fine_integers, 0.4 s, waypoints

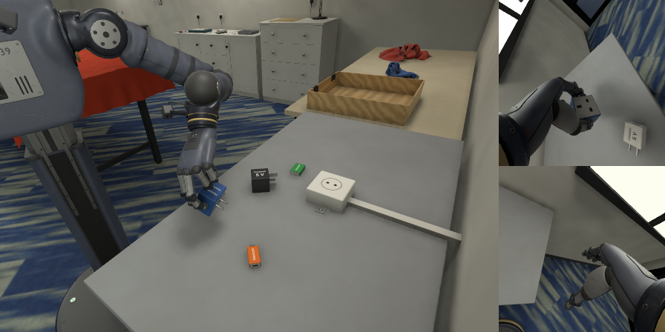R 509 2 268, 0 0 -100, 100 0 0, 96, tips 15 -12 123, 21 106 124, 4 106 125, -13 107 122, -28 104 102. L 446 286 88, 22 16 -96, -59 81 0, 46, tips 15 -16 124, 24 -76 125, 7 -76 125, -10 -41 57, -22 -42 51. Camera 889 145 449, -73 41 -55, 53 85 -6
50927,235,26843,-22218,-22210,7,9600,1492,-1201,12307,2112,10563,12425,393,10631,12533,-1256,10666,12164,-2816,10434,10224,44612,28633,8836,-8911,27401,1177,4575,1524,-1562,12448,2366,-7637,12531,667,-7638,12526,-963,-4148,5668,-2181,-4164,5100

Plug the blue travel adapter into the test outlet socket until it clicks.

50892,213,26877,-22223,-22211,6,9600,1492,-1200,12307,2112,10562,12425,393,10631,12533,-1256,10666,12164,-2816,10434,10224,46343,34277,10165,-12861,27929,524,3122,1816,-5170,11428,2179,-5687,12109,606,-5797,11991,-1063,-4248,5568,-2154,-4181,5048
